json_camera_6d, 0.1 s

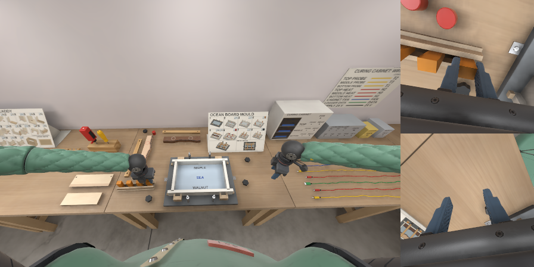R 412 218 747, 0 69 72, -36 67 -65, 51. L -310 286 797, 0 69 72, 100 -3 3, 25. Base. Head 0 46. Camera 831, 0 -69 -72
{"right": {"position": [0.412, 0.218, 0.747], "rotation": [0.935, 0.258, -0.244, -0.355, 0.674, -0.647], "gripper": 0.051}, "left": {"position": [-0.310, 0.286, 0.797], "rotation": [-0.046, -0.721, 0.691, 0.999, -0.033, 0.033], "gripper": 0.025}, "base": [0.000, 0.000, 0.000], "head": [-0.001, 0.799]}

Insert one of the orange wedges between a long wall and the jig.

{"right": {"position": [0.412, 0.218, 0.747], "rotation": [0.935, 0.258, -0.245, -0.355, 0.674, -0.648], "gripper": 0.051}, "left": {"position": [-0.310, 0.286, 0.797], "rotation": [-0.050, -0.723, 0.689, 0.999, -0.036, 0.036], "gripper": 0.000}, "base": [0.000, 0.000, 0.000], "head": [0.000, 0.796]}
